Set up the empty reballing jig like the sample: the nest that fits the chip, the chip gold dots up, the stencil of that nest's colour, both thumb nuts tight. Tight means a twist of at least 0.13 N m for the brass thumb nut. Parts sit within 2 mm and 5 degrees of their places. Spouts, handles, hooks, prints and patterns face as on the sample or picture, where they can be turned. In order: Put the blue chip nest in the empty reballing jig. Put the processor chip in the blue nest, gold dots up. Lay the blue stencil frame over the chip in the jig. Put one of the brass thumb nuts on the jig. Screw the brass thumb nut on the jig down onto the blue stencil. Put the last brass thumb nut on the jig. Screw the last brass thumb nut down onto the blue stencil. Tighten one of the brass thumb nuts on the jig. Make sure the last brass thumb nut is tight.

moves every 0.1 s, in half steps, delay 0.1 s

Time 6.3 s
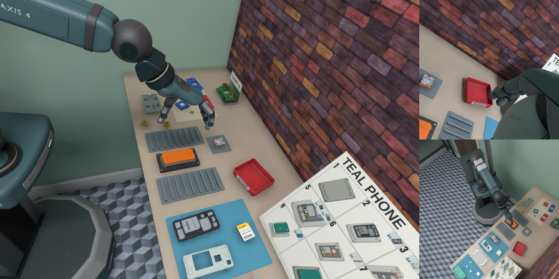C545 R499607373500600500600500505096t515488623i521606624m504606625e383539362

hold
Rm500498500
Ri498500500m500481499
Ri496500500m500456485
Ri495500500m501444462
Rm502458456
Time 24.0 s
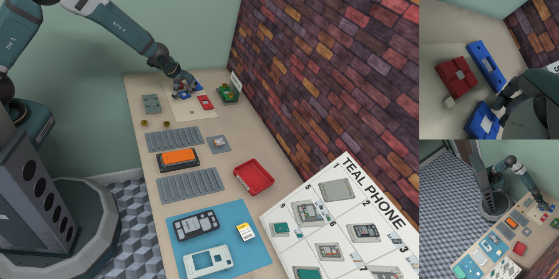C545 R498662469512598485578500563030t516516607i516578608m506543574e407556427

hold
Rt500503499i500495500
Rt500504499
Rt501506499
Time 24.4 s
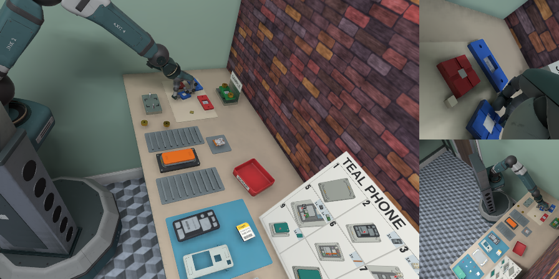C545 R498662469512598485578500563026t516518607i516575607m506543574e408557427

Rt501505500i501495500
Rt500499500i500499500
Rt500501499i501497499m500500499
Rt500503499i501495498m500500497
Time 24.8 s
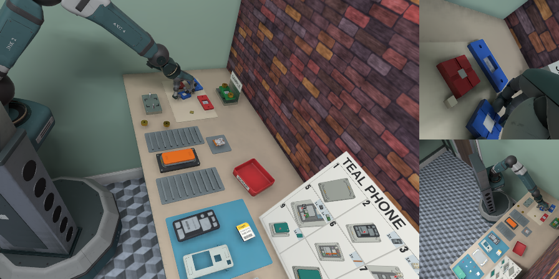C545 R498662469512598485578500563024t516519606i517573608m506543574e407557427

Rt500505499
Rt500505499i500494499m500500497
Rt500505499m500500497
Rm500500497
Rm500500497
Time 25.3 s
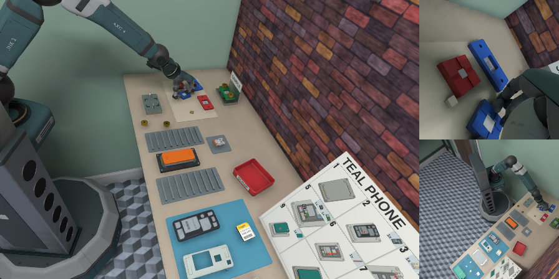C545 R498662469512598485578500563023t516520606i517572607m506543569e408557427

R500500500
R500498500m500500497
R500486500
R498472499m500500497
R495456497502502501500
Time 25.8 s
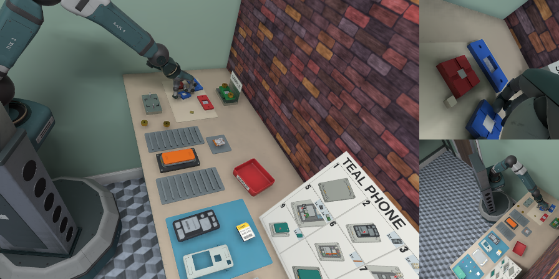C545 R498660469512598485578500563023t516520607i517572608m506543566e406555426

R487448491502504501500
R469458477505510503500m500501498
R450476466509516505500
R438490459510520507500
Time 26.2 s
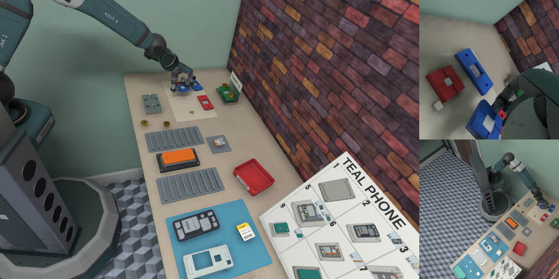C545 R493651466510599488581499558023t516520607i517572608m506544563e398549422

R433496455512520508500
R435500456512522508500
R439500457511520505500
R443500462509518505500
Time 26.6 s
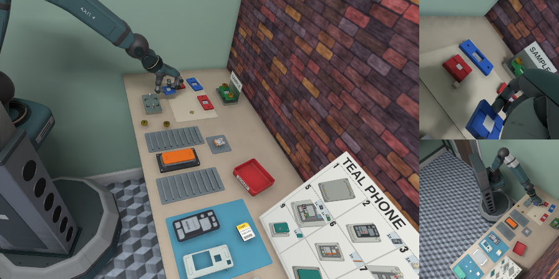C545 R479651457504600495589499545023t516520607i517572608m506544563e387544416

R450502466508516506500
R461506471506514505500
R469510477505512503500
R480516486
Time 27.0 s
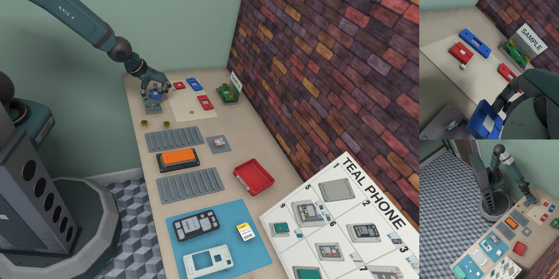C545 R469652450501600501594499534023t516520607i517572608m506544563e380541412

R492520494501502503500
R499516497
hold
R500500500500500500500
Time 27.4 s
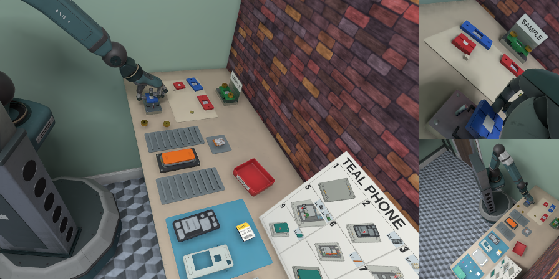C545 R467655449500600502595500532023t516520607i517572608m506544563e381542413

hold
hold
hold
R500504500501500498500
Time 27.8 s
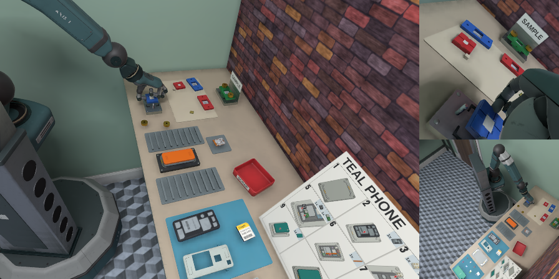C545 R467655449500600502595500532023t516520607i517572608m506544563e381542413

R500510500
R500516500
R500516500
R500516500
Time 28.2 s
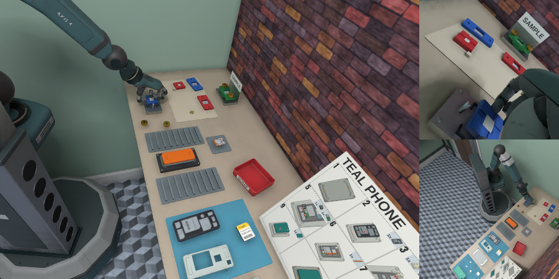C545 R467658449500600502595499532023t516520607i517572608m506544563e383542414

R498514499
hold
R500504500
hold
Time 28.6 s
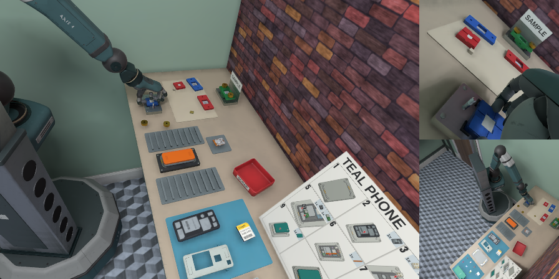C545 R467659449501600502595499532023t516520606i517573608m506544563e384543414

hold
hold
R502502501
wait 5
Rt500502499i500497499
Rt500499500i500499500
Rt499498500i500502500
Rt499496501i500504500
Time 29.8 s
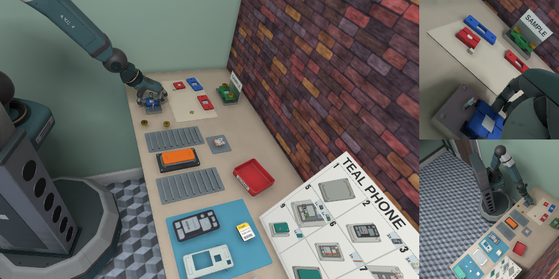C545 R467659449500600502595499532024t516519606i516573608m506544563e384543414

Rt499496501i499505500
hold
Rt499498500m500500501
Rt500498500i500501500
R498492499
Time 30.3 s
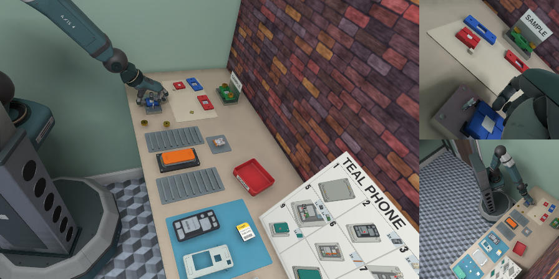C545 R467659449500600502595499532030t515516607i516578608m506544563e384543414

R498476499
R510458498t501500500m500499503
R527446496500502500500m500500506
R551454492500504500500t501502500i500499500m500499510
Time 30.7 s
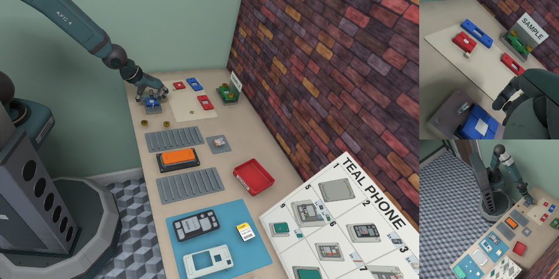C545 R468653449501600502595499532031t516515607i516578608m506544565e380541412

R577474490500506500500t500504499i500497499m500500507
R593490489497508501500t501505499i501495500m500500505
R597498486497508501500t501505499i501495500
R595500486498506499500t501504500i501495500
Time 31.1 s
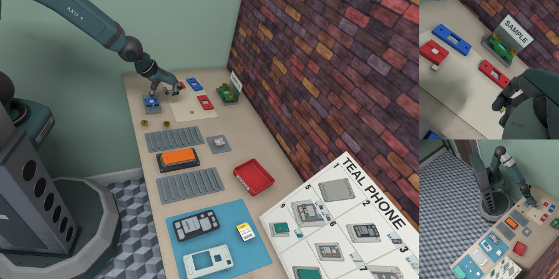C545 R485648447500600501596500528025t516519606i516575607m506544574e391545414

R588502486499506497500t500503500i500495500
R576506487i500495500
R562514489498504499500t500502500i500496500
R542522492t500502500
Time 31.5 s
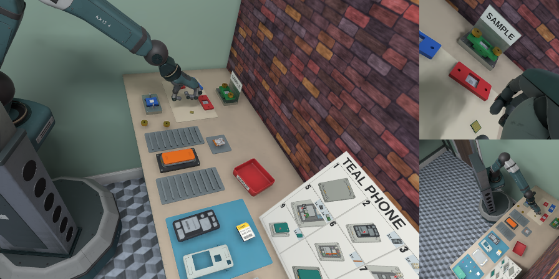C545 R503649444500600500597500524018t517523606i517569608m506544574e404551416

R517526497t500503500
R503520499
R498510499t500501499i500497499m500500499
Rt501502500i500499500m500500501
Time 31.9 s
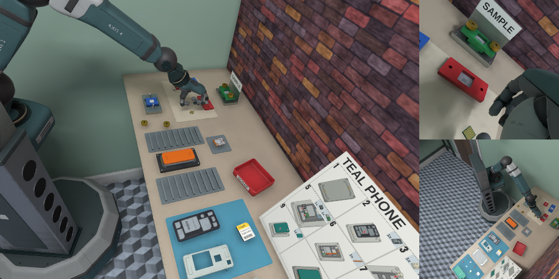C545 R506654444500600500597500523015t516526606i517567608m506544574e407554416

Rt500501500i500498500m500500499
Rt500500501i500501500m500500501
R500508500t500501500
R500520500i500501500
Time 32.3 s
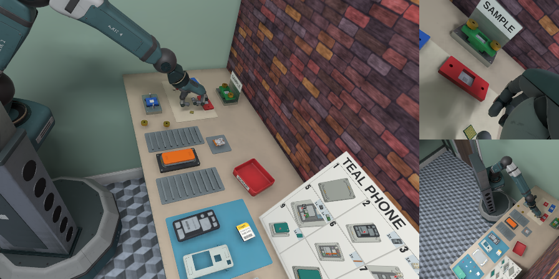C545 R506654444500600500597500523013t517527607i517566607m506543574e407554416

R500528500
R500530500
R500528500
R500526500t500499500
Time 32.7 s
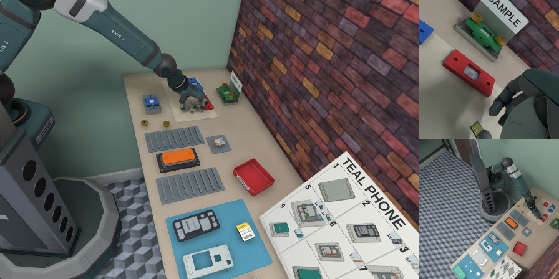C545 R506660444500600500597500523012t517528606i517567607m506543575e410556417

R500518500
hold
hold
Rt501505500i500496500
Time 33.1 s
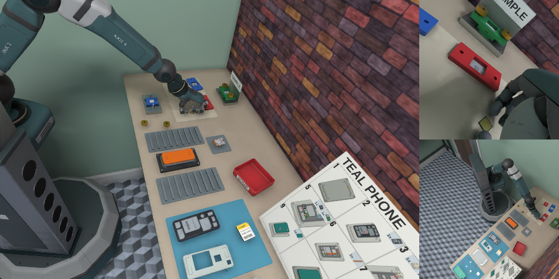C545 R506663444500600500597500523013t517527606i517567607m506543575e411557417

hold
hold
Ri500496500
Ri500496501
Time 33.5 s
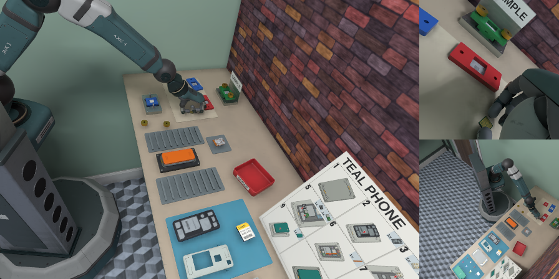C545 R506663444500600500597500523006t518532606i518563607m506543575e411557417

Rt500501500
Rt500502500i501495500
Rt500503500i501495500
Rt500503500i501495500
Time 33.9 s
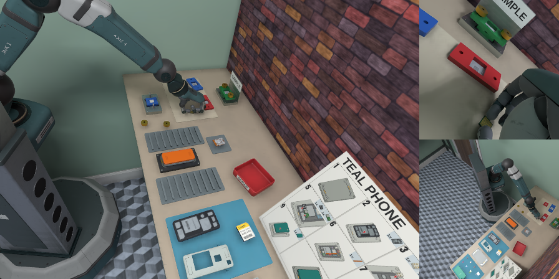C545 R507663444500600500597500523003t518533607i518559608m506543575e411557417

Rt500500499i500499499m500500499
Rt500502498i500497498m500500497
hold
Rt500504498i500496498m500500497
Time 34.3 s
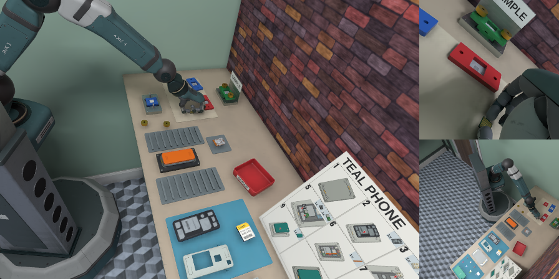C545 R506663444500600500597500523003t518533606i518559608m506544572e411557417

Ri501496499m500500497
Rm500500497
Rm500500497
hold
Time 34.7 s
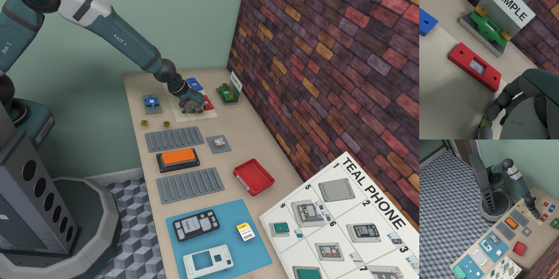C545 R506663444500600500597500523003t518533606i519559608m506544569e411557417

R499500502m500500497
R499488502
R497474501
R490456502500500500500m500501498
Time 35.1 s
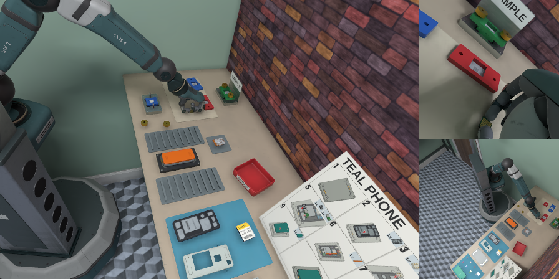C545 R506660444500600500597500523003t518533606i519559608m506544566e410556417

R476450503
R444462508500498500500
R416480511502496501500
R402492513502494501500
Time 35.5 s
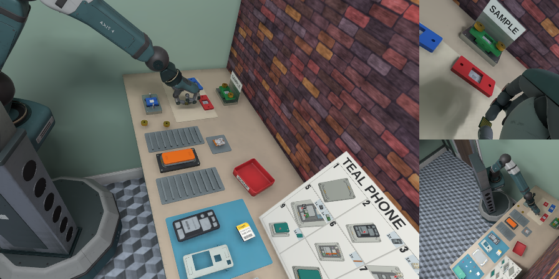C545 R495652445500600501597500525004t518533606i519559608m506545564e399549415

R401498514501492503500
R410500514501492503500
R420502511501494503500
R432502510502494501500
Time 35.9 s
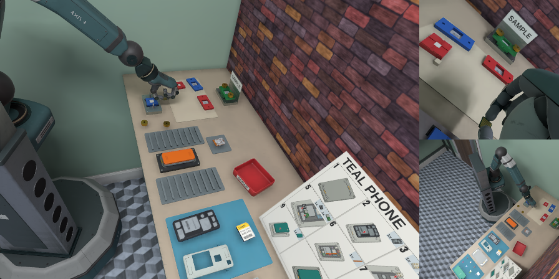C545 R476652447500600501595500530004t518533606i519559608m506545564e385543413

R444504509
R462512508501496503500
R479518505
hold
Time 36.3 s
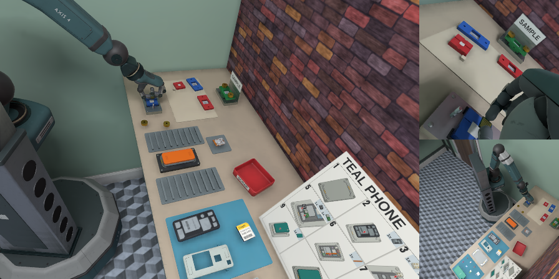C545 R467654449499600502595500532004t518533606i519559608m506545564e381542413

R499504502500500500500
hold
R500500500
hold
R500504500
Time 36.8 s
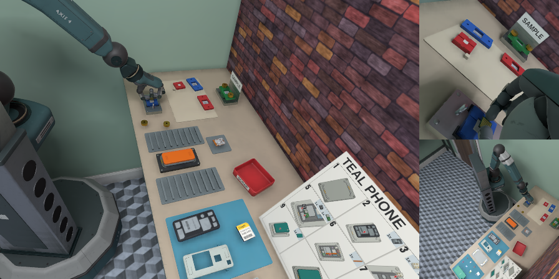C545 R467655449499600502595500532004t518533606i519559608m506545564e381542413

R502510501498498499500
R502514501
R500516500
Rt501503499
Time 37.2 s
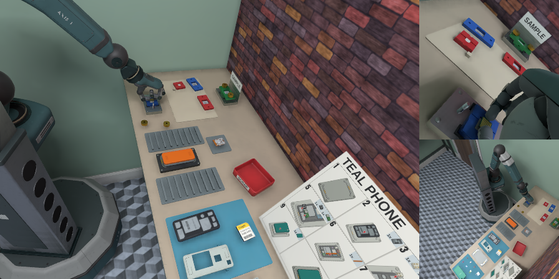C545 R467657449499600501594500533004t518533606i519559608m506545564e383542414

hold
R500504500500500500500
hold
Rt501503499i500497499
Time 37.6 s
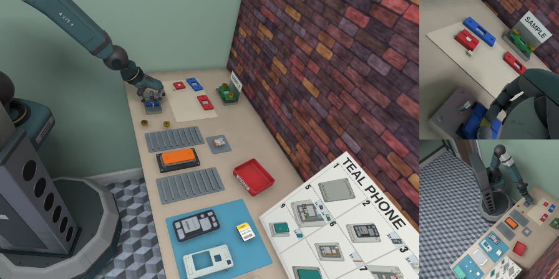C545 R467657449500600501594500533004t518533607i519559608m506545564e383542414

Rt500501500i500499500
Rt500499500i500501500
Rt500497500i500504500
Rt500494500i500506500
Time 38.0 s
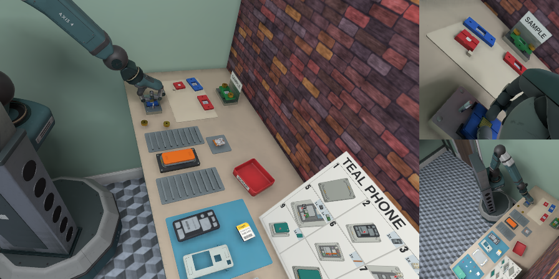C545 R467658449500600501594500533004t518532607i519559608m506545564e383542414

Rt500492502i499509501m500499504
Rt499492502i498509501m500499507
Rt499494500m500499507
R498502499t499496500i498505500m500500505
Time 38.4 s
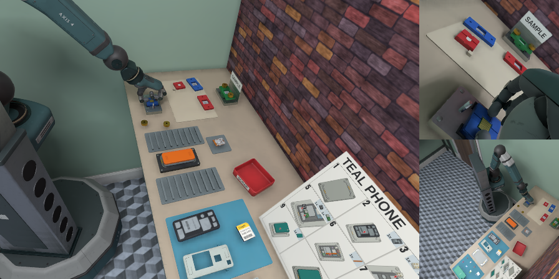C545 R467657449500600501594500533014t518526607i518567608m506543569e383542414

R498494499t499499500i499502500m500500504
R498482499t500503499i500497499m500500502
R500472500t500505499i501494499m500500497
R500470500m500500497
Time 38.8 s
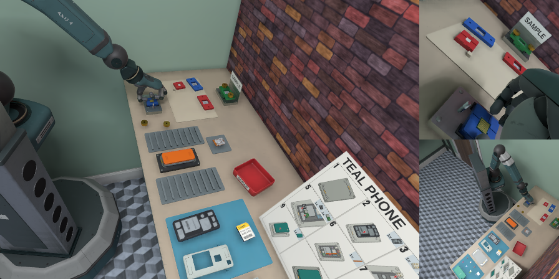C545 R467655449500600501594500533016t517525606i517569607m506543574e381542413

R500480500t500500501i500500501m500500501
Rt500501500i500499500m500500501
Rt500498500i500501500m500500503
Rt501500500i500501500
